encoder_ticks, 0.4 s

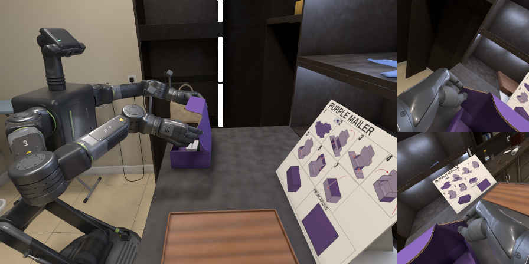R joints 89 52 -78 120 26 -69 146, 594 -151 161, 66 62 -42, 69 -72 0, 0, tips 13 41 123, 17 52 125, 6 45 62, -10 43 56, -22 42 51. L joints 89 50 -77 120 25 -72 147, 592 141 162, 66 -62 -42, -68 -73 0, 0, tips 13 -45 123, 17 -56 125, 7 -45 63, -10 -43 56, -22 -42 51. Torso joints 234. Base. Camera 664 -920 484, -9 92 -39, 100 8 -4
3066,2640,1165,3410,2339,1269,3711,0,13,41,123,17,52,125,6,45,62,-10,43,56,-22,42,51,3057,2616,1177,3413,2329,1234,3716,0,13,-45,123,17,-56,125,7,-45,63,-10,-43,56,-22,-42,51,234,0,0,2048

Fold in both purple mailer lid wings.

3089,2497,1140,3418,2277,948,3846,0,20,67,111,22,23,109,6,45,62,-10,42,56,-22,41,51,3079,2466,1151,3410,2269,913,3846,0,20,-69,111,22,-28,110,7,-45,63,-10,-43,56,-21,-42,51,233,0,0,2048
